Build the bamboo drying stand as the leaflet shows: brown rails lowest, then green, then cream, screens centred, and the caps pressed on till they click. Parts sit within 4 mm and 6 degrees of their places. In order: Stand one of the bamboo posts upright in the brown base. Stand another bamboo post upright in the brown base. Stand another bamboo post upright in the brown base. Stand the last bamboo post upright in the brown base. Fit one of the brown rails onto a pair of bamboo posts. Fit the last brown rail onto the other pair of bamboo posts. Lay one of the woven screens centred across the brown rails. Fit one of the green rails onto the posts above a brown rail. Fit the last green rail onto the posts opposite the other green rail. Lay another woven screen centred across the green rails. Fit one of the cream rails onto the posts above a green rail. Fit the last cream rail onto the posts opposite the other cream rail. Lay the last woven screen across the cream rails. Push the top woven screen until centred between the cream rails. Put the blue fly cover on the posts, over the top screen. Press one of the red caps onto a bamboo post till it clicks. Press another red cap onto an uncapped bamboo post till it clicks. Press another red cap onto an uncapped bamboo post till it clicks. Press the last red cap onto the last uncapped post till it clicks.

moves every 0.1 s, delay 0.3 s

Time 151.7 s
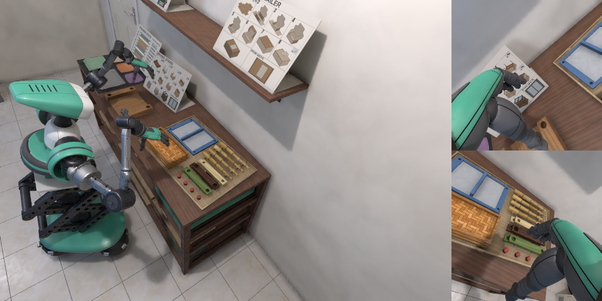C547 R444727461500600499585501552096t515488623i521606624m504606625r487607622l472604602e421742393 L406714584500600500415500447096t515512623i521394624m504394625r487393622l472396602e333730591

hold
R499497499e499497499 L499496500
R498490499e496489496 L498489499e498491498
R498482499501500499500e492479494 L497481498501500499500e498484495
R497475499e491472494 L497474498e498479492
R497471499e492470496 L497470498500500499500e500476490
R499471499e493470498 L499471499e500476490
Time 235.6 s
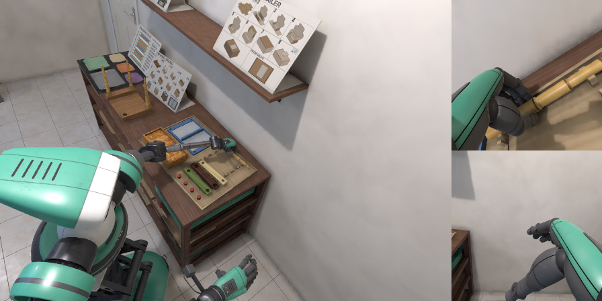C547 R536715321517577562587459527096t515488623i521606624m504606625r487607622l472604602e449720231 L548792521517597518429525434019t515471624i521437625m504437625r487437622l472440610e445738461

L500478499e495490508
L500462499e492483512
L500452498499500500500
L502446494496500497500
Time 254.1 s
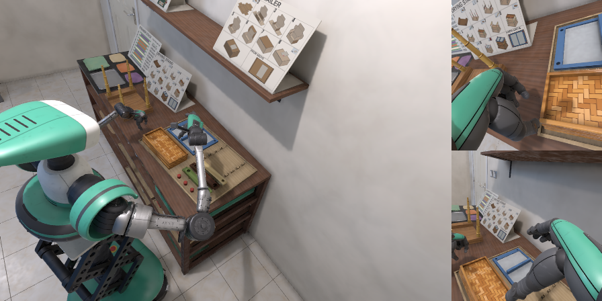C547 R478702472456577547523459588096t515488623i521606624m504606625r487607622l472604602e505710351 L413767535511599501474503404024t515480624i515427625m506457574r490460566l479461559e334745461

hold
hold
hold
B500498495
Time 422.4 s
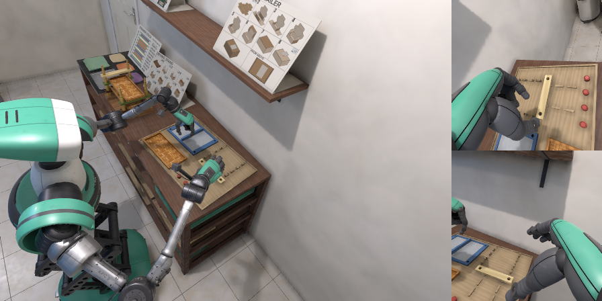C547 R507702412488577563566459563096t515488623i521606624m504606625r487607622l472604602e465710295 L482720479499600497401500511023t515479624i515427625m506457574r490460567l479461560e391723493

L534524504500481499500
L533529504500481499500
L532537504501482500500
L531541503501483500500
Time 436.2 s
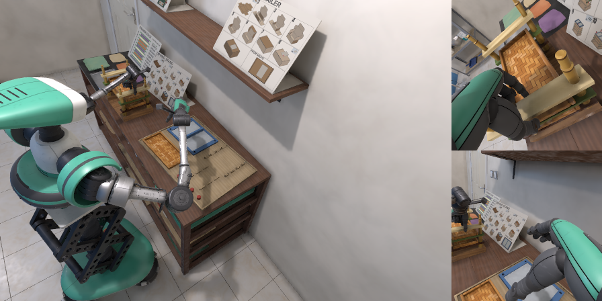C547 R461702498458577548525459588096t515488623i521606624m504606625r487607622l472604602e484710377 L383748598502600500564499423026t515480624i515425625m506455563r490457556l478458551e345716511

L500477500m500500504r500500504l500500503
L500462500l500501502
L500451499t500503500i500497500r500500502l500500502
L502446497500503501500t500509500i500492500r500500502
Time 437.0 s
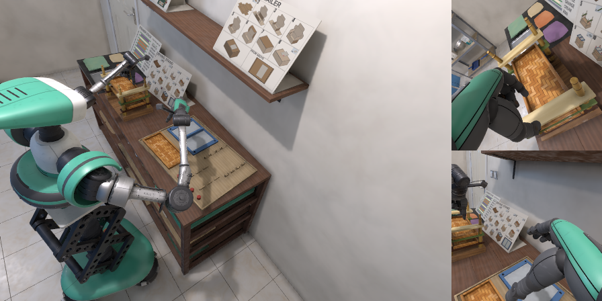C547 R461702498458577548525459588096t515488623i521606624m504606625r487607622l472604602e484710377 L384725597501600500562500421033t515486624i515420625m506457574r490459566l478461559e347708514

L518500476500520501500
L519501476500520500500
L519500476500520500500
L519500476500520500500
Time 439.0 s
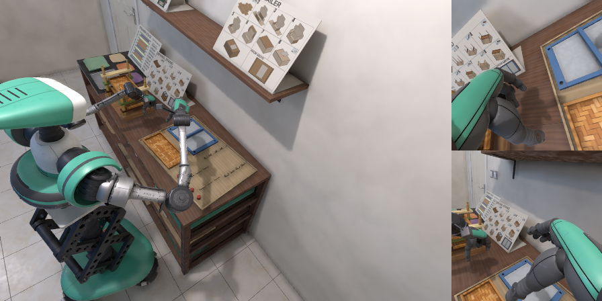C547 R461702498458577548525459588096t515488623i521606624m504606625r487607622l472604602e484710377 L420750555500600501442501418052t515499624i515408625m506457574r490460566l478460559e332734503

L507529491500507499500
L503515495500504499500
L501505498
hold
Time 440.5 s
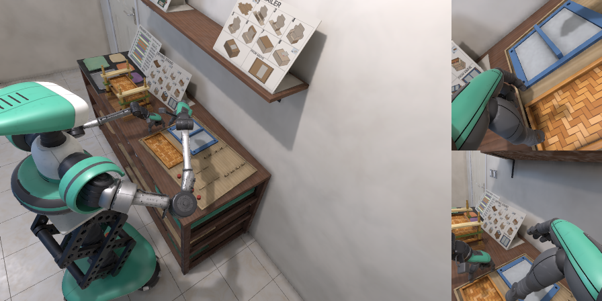C547 R465702493458577548525460588096t515488623i521606624m504606625r487607622l472604602e490710368 L430775541501600500426501432052t515499624i515408625m506457574r490460566l478460559e335741488

B491473500
B494483500
hold
hold
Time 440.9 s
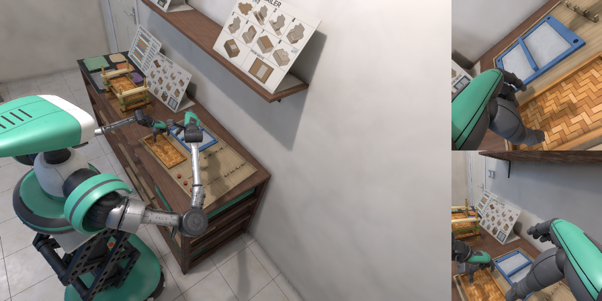C547 R476702474457577548525459588096t515488623i521606624m504606625r487607622l472604602e499710354 L441774523500600501426501432052t515499624i515408625m506457574r490460566l478460559e345741473

hold
hold
hold
hold
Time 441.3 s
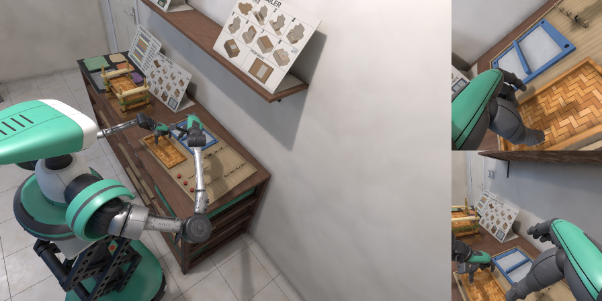C547 R478702470457577548525459588096t515488623i521606624m504606625r487607622l472604602e502710350 L443774520500600501427501432052t515499624i515408625m506457574r490460566l478460559e347741469

hold
hold
L499511501
L500522500499499500500
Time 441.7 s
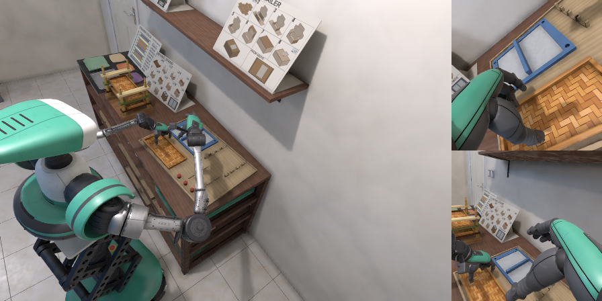C547 R478702471457577548525459588096t515488623i521606624m504606625r487607622l472604602e502710350 L443774520500600501426501432052t515499624i515408625m506457574r490460566l478460559e347741469

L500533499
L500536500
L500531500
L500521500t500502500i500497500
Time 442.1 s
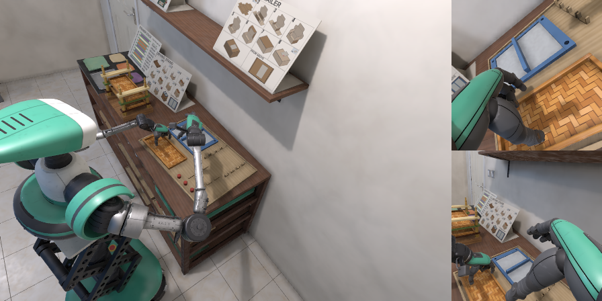C547 R478702471457577548525459588096t515488623i521606624m504606625r487607622l472604602e502710350 L443777520500600501427501432052t515499624i515408625m506457574r490460566l478460559e347742469

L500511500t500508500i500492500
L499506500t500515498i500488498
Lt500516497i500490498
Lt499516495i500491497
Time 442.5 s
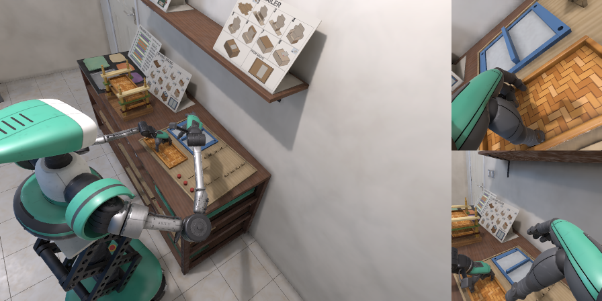C547 R478702471457577548525459588096t515488623i521606624m504606625r487607622l472604602e502710350 L443791520500600500427500432052t515499624i515407625m506457574r490460566l478460559e348744466

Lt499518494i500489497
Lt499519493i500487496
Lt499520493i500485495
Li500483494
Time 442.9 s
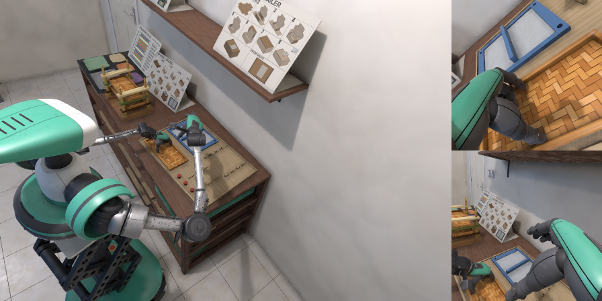C547 R478702471457577548525459588096t515488623i521606624m504606625r487607622l472604602e502710350 L443792520501600500427500432057t516502625i515403626m506457574r490460566l478460559e348744466

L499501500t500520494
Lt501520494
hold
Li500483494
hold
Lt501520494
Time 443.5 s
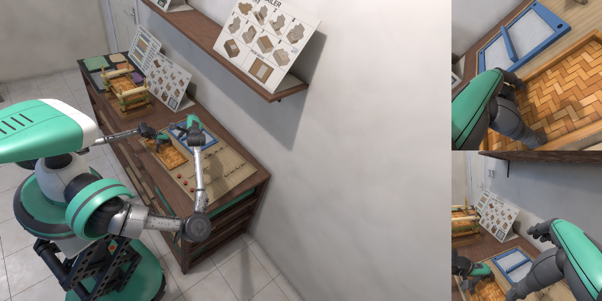C547 R478702471457577548525459588096t515488623i521606624m504606625r487607622l472604602e502710350 L443792520501600500427501432058t517503624i516404626m506457574r490460566l478460559e348744465

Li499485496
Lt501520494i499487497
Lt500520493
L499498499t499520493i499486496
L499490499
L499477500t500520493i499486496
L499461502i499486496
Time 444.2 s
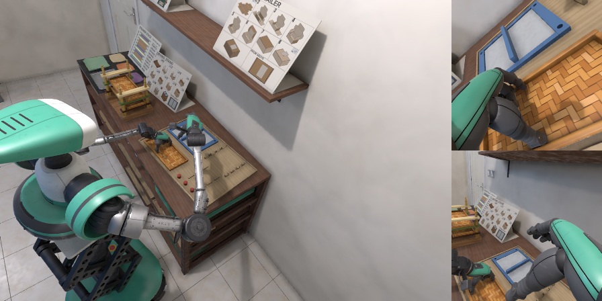C547 R478702471457577548525459588096t515488623i521606624m504606625r487607622l472604602e502710350 L443792520501600501427501432058t517504625i516405626m506457574r490460566l478460559e348744465

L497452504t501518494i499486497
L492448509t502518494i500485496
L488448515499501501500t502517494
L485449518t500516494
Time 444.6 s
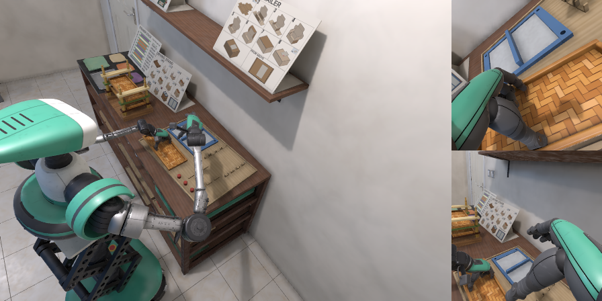C547 R478702471457577548525459588096t515488623i521606624m504606625r487607622l472604602e502710350 L443784520500600500427500432059t517506624i515408626m506457574r490460566l478460559e347743467

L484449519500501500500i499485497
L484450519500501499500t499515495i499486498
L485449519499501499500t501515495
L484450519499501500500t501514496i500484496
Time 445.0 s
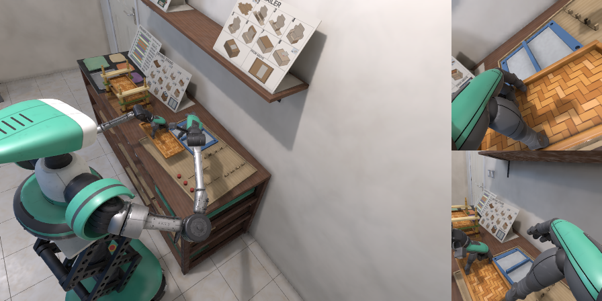C547 R478702471457577548525459588096t515488623i521606624m504606625r487607622l472604602e502710350 L438763526500600500427500432060t519508624i516409626m506457574r490460566l478460559e346737473

L483451521500501500500t500514496i500483495
L481453523500501500500i500482494
L479456526499501499500t499515494i499481494
L476461530499501499500
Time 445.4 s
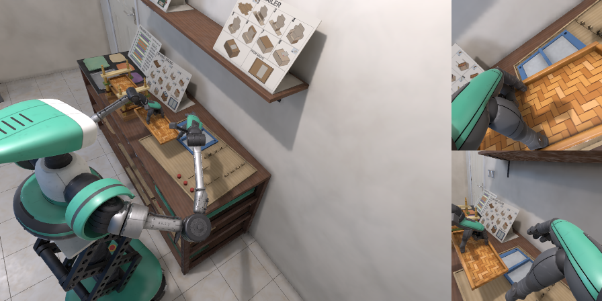C547 R478702471457577548525459588096t515488623i521606624m504606625r487607622l472604602e502710350 L432743533501600499426500433060t518507624i515408627m506457574r490460566l478460559e345729479

L473466534499501499500t499517493
L470472537499501499500t501517495
L468477540500501499500t502517495
L467484541500502499500
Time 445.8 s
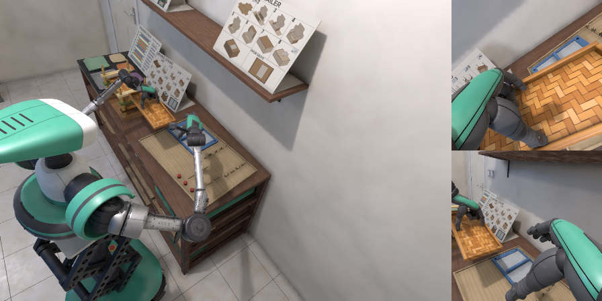C547 R478702471457577548525459588096t515488623i521606624m504606625r487607622l472604602e502710350 L423725544502600498425500434059t517505624i516407626m506457574r490460566l478460559e346720484

L469490538t500518493
L476495530500501499500t499518493
L485497520t499519493i500483495
L493498509t502519493
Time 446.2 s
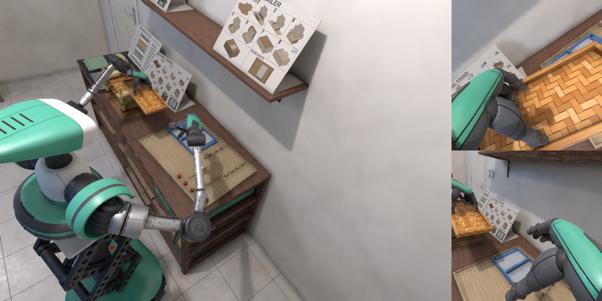C547 R478702471457577548525459588096t515488623i521606624m504606625r487607622l472604602e502710350 L411716557503600497424500435059t518505625i515407626m506457574r490460566l478460559e346710488

hold
Lt502517494
Lt499516494
Lt498515495
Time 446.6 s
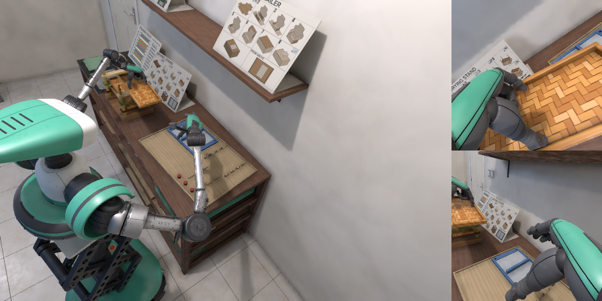C547 R478702471457577548525459588096t515488623i521606624m504606625r487607622l472604602e502710350 L402715568504600496422500437059t517506624i516408626m506457574r490460566l478460559e346704489

Lt499515495i499482495
L501499499t500515495
Lt502515495i499484496
hold
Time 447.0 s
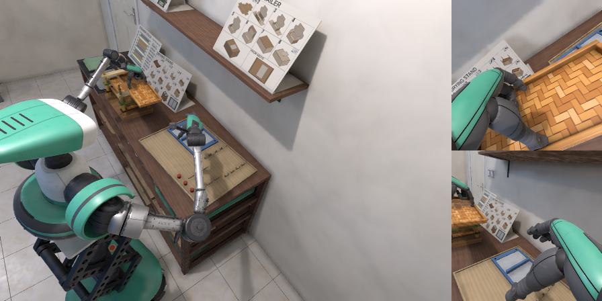C547 R478702471457577548525459588096t515488623i521606624m504606625r487607622l472604602e502710350 L402715568504600496423501437059t518507623i516408626m506457574r490460566l478460559e346704489

L500499500t502515496
Lt500515495i500486496
Lt501516495i500486497
Lt499516494i499487497
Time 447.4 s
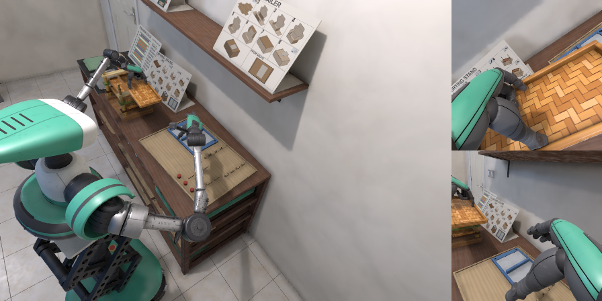C547 R478702471457577548525459588096t515488623i521606624m504606625r487607622l472604602e502710350 L403715568504600496423501437059t518506624i516407626m506457574r490460566l478460559e346704489

Lt500516495
Lt501516495i499487497
Lt499516495
Lt500515495
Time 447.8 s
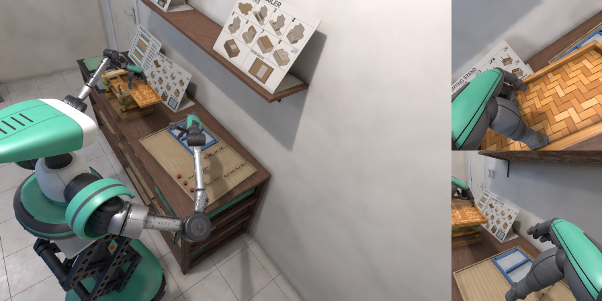C547 R478702471457577548525459588096t515488623i521606624m504606625r487607622l472604602e502710350 L403715568504600496423501437059t519506624i516407626m506457574r490460566l478460559e346704489

L500499500499500499500t500515495
L500499500498500498500
L499499500496500497500
L499499501494500496500t500516494i500486496
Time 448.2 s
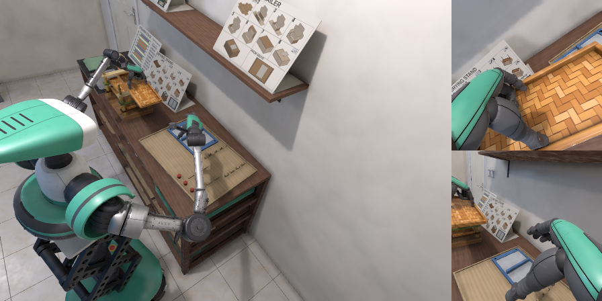C547 R478702471457577548525459588096t515488623i521606624m504606625r487607622l472604602e502710350 L403715568504600496423501437059t519507624i515408626m506457574r490460566l478460559e346704489

L499499501493500495500i500485496
L499499501494500496500
L499499500496500497500
hold
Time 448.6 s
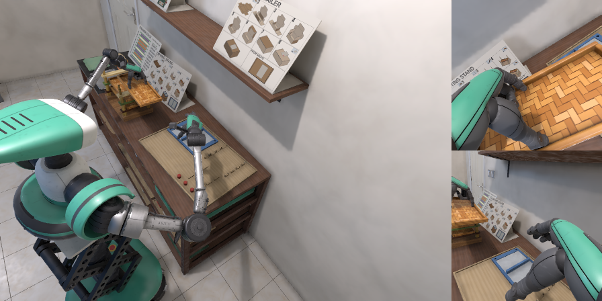C547 R478702471457577548525459588096t515488623i521606624m504606625r487607622l472604602e502710350 L403715568508599491423500437059t519507624i516408626m506457574r490460566l478460559e347703490

Lt499516494
hold
Lt498516494
Lt497516495i499484496
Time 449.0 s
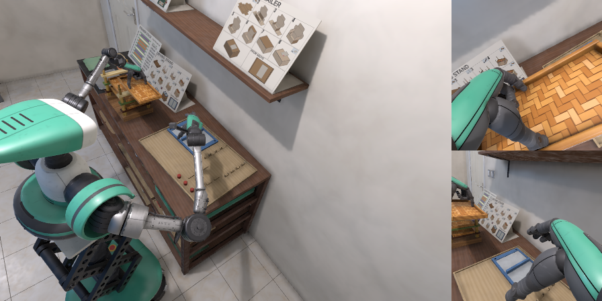C547 R478702471457577548525459588096t515488623i521606624m504606625r487607622l472604602e502710350 L403715568513598485423500437060t518507623i516408626m506457574r490460566l478460559e348701490

Lt500516495
Lt497516495 B500501500
Lt500516494 B502509500
Lt502516494 B506520500
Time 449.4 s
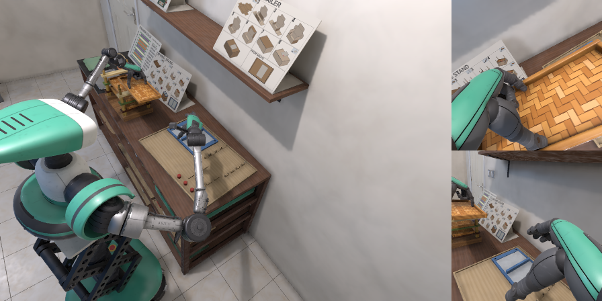C547 R478702471457577548525459588096t515488623i521606624m504606625r487607622l472604602e502710350 L403714568513598485423500437060t517507623i516409626m506457574r490460566l478460559e348701490

Lt503516494 B510533499
Lt503516494 B512544499
Lt503516495i500483496 B515553499
Lt501516495 B517559500
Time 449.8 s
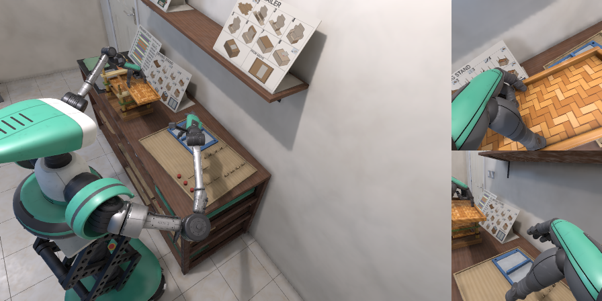C547 R477702473457576548525459588096t515488623i521606624m504606625r487607622l472604602e499710353 L401713569512598486423500437060t515507623i515409626m506457574r490460566l478460559e346701493

Lt503516495 B518564499
Lt500515494 B518566499
Li499482495 B518564499
Lt500516495 B517560500
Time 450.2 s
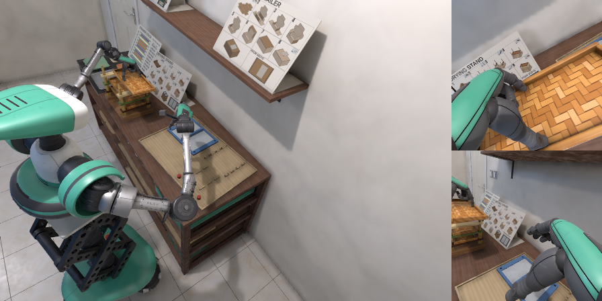C547 R464702492457577548525459588096t515488623i521606624m504606625r487607622l472604602e487710370 L388715589512598485422500437060t518507624i516408626m506457574r490460566l478460559e334701511

Lt501516495 B515555499
Lt500516495i500482495 B513546499
Lt501516494 B510536499
B507523500
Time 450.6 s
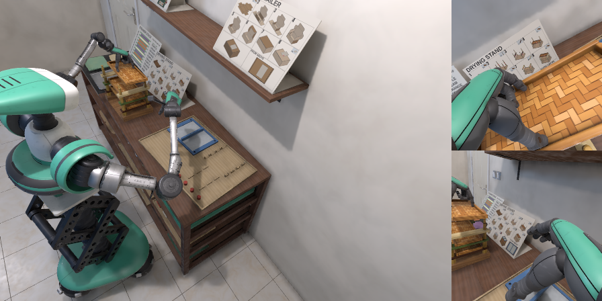C547 R448702514458577548525459588096t515488623i521606624m504606625r487607622l472604602e471710392 L373715611513598485422500437059t518507623i516408626m506457574r490460566l478460559e319701533

Lt500516494 B503511500
Lt500516495
hold
Lt501516495i499482495
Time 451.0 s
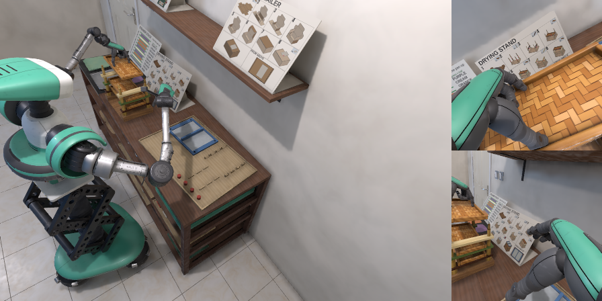C547 R439702527458577548526460588096t515488623i521606624m504606625r487607622l472604602e462710405 L364715624513598485422500437059t518506624i516408626m506457574r490460566l478460559e310701546

hold
Lt500516494
Lt500516494
hold
